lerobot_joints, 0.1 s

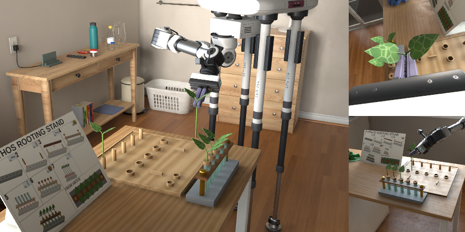R joints 17 107 -89 107 57 -67 -104, 770 370 284, 71 34 -62, 44 -90 1, 3. Torso joints 649. Base. Camera 1785 1393 775, -62 -70 -35, -75 66 2
{"j1.pos": 16.8, "j2.pos": 107.4, "j3.pos": -88.8, "j4.pos": 107.3, "j5.pos": 57.1, "j6.pos": -67.4, "j7.pos": -103.9, "grip.pos": 3, "t1.pos": 648.8, "forward.pos": 0.0, "left.pos": 0.0, "turn_left.pos": 0.0}

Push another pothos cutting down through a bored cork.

{"j1.pos": 8.6, "j2.pos": 108.1, "j3.pos": -88.6, "j4.pos": 105.1, "j5.pos": 57.4, "j6.pos": -72.5, "j7.pos": -100.2, "grip.pos": 0, "t1.pos": 648.7, "forward.pos": 0.1, "left.pos": 0.2, "turn_left.pos": 0.0}
